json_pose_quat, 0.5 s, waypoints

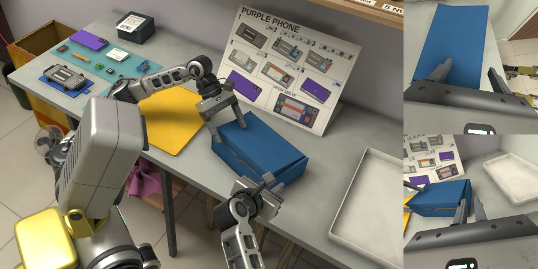R 478 -138 155, 85 30 -42, 33 -94 0, 16. L 502 107 110, 14 -66 -74, -99 -13 -7, 84. Base. Camera 25 -558 973, 34 59 -73, 87 -49 1
{"right": {"position": [0.478, -0.138, 0.155], "rotation": [0.092, -0.832, -0.142, -0.529], "gripper": 0.016}, "left": {"position": [0.502, 0.107, 0.110], "rotation": [0.212, 0.692, -0.625, 0.292], "gripper": 0.084}, "base": [0.000, 0.000, 0.000]}

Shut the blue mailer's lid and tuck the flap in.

{"right": {"rotation": [0.092, -0.831, -0.145, -0.529], "gripper": 0.017}, "left": {"position": [0.502, 0.107, 0.094], "rotation": [0.258, 0.709, -0.607, 0.249]}}
